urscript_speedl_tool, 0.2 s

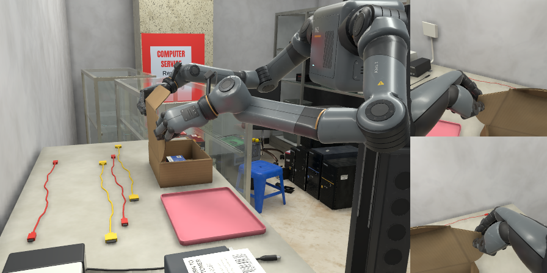R -205 235 1297, -7 64 -76, -100 0 9, 0, tips 16 39 123, 24 52 124, 6 53 125, -13 41 58. L -111 237 973, -47 65 60, 78 0 62, 0, tips 16 -39 123, 24 -52 124, 6 -54 124, -13 -40 59. Base. Camera 419, 0 25 97, 100 0 0

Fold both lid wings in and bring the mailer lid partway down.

speedl(in_tool([0.005, -0.044, 0.003, -0.41, -0.02, 0.33]), a=5) # right
rq_move(254) # right
set_thumb([0.000, 0.000, 0.000]) # right
set_index([0.000, 0.000, 0.000]) # right
set_middle([0.000, -0.001, -0.006]) # right
set_ring([0.000, 0.000, 0.000]) # right
speedl(in_tool([0.002, 0.046, 0.002, 0.44, -0.01, -0.35]), a=5) # left
rq_move(255) # left
set_thumb([0.000, 0.000, 0.000]) # left
set_index([0.000, 0.000, 0.000]) # left
set_middle([0.000, 0.000, 0.000]) # left
set_ring([0.000, 0.000, 0.000]) # left
set_base([0.000, 0.000, 0.00])
